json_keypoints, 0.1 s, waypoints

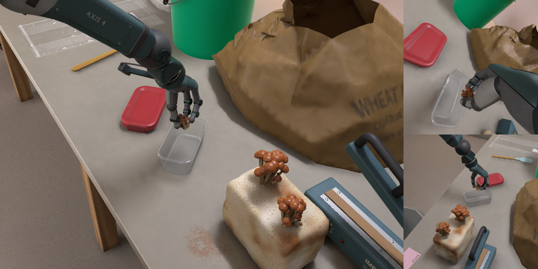R 713 -20 121, -13 -19 -97, 96 22 -18, 25, tips 15 28 124, 21 66 126, 4 68 125. Camera 212 -624 814, 50 53 -69, 75 -66 3
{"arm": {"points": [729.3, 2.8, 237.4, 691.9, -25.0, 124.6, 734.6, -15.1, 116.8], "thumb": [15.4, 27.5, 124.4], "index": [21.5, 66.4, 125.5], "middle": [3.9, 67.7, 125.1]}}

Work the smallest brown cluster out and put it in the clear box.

{"arm": {"points": [729.1, 8.8, 216.0, 701.7, -16.4, 100.9, 730.9, -10.9, 96.7], "thumb": [15.9, 34.6, 122.8], "index": [21.2, 61.7, 124.5], "middle": [4.0, 65.6, 124.3]}}
